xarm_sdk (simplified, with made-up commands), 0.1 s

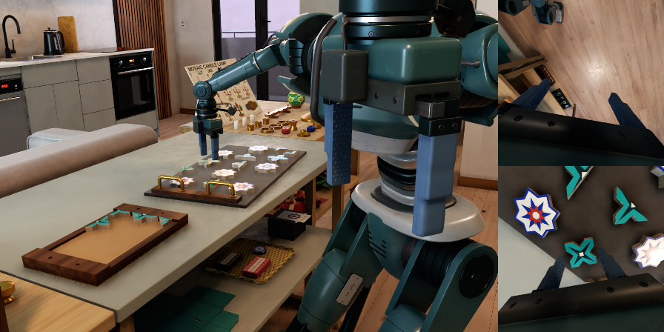R 151 -723 46, -1 0 -100, -24 97 0, 63. L 358 472 339, 0 0 -100, 0 100 0, 110. Base. Camera 589 792 479, -34 -89 -29, -93 36 -3
right.set_servo_cartesian([151.3, -722.6, 46.2, -179.9, -0.4, -166.4])
right.set_gripper_position(485)
left.set_servo_cartesian([357.5, 471.9, 338.5, -180.0, 0.0, 180.0])
left.set_gripper_position(850)
base.move(0.0, 0.0, 0.0)

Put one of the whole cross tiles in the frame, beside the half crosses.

right.set_servo_cartesian([152.1, -722.0, 42.2, -179.9, -0.5, -166.3])
left.set_servo_cartesian([357.6, 471.9, 338.6, -180.0, 0.0, 180.0])
base.move(-0.1, -0.1, 0.0)
